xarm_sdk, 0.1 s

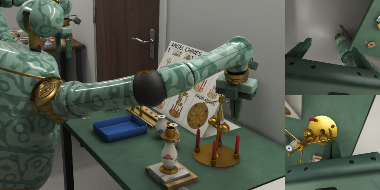R 598 -497 172, 19 8 -98, 40 -92 0, 2. L 390 366 202, 0 0 -100, 0 -100 0, 110. Base. Camera -239 -1266 636, 51 79 -35, 84 -54 1
right.set_servo_cartesian([598.3, -496.6, 172.0, 179.9, -12.0, 23.8])
right.set_gripper_position(12)
left.set_servo_cartesian([389.7, 365.9, 202.5, -180.0, 0.0, 0.0])
left.set_gripper_position(850)
base.move(0.0, 0.0, 0.0)

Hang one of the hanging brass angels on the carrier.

right.set_servo_cartesian([598.3, -495.8, 172.4, 179.9, -12.0, 23.8])
right.set_gripper_position(105)
left.set_servo_cartesian([389.7, 366.1, 202.4, -180.0, 0.0, 0.0])
base.move(0.0, -0.1, 0.0)
